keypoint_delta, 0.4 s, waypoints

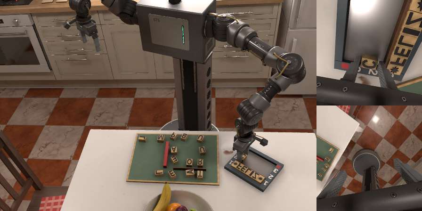R -407 808 1384, 0 100 0, -66 0 75, 110. L 267 1218 978, 0 100 0, -69 0 -72, 41. Camera 1999, -7 66 74, 99 10 0

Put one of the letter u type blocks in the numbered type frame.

R500500500 L500487501492501493505501506
